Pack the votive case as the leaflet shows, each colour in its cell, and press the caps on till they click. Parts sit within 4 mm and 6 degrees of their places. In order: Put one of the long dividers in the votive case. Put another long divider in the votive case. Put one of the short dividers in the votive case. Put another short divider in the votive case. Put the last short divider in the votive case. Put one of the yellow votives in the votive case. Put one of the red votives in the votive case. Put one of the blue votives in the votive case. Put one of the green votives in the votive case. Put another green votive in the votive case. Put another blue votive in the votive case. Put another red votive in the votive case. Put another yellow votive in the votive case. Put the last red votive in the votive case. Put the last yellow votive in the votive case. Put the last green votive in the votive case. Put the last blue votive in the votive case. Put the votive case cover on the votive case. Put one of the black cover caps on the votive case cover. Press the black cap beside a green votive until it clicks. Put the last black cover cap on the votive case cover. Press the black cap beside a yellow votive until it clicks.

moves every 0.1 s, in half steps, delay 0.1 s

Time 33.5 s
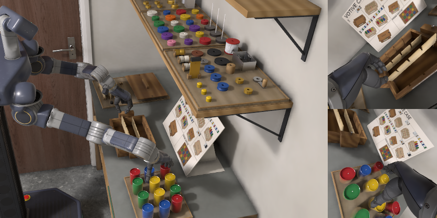C534 R504773528500600500555500584096t515488623i521606624m504606625r487607622l472604602e442746554 L459775641498600499401498488015t516468624i523438625m506438625r490460566l478461560e399753700

L471500602500498500500t500501500e425516558
L473500601e424516549
L473498601502498499500e423512543
L473498601e422512537
L473500601500498500500e422510531
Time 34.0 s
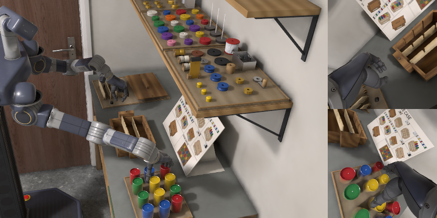C534 R504773528500600500555500584096t515488623i521606624m504606625r487607622l472604602e442747554 L452775669499600500401499487016t515469624i523437625m506438625r490460566l478461560e378757715

L475500601500498500500e424508523
L473498601e428508516
L472500600500498500500e433506512
L472500600500496500500e438504509
L473498601e443502507
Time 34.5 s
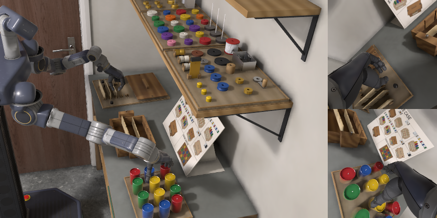C534 R504773528500600500555500583096t515488623i521606624m504606625r487607622l472604602e442746554 L445775697499600499401499485017t515469624i523437625m506438625r490460566l478461560e357760721

L475500601502498499500e452500505
L474508599502498499500e454502502
L474518594e459506497
L479536577e468516489
L485550552e477522484
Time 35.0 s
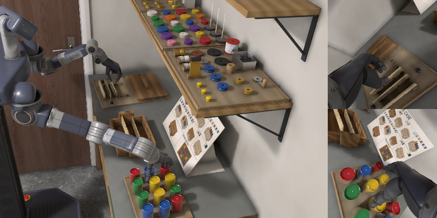C534 R504773528500600500555500584096t515488623i521606624m504606625r487607622l472604602e442746554 L438778724499600500401499483017t515469624i523437625m506438625r490460566l478461560e344761722

L491538524e486516489
L496512506
hold
hold
hold
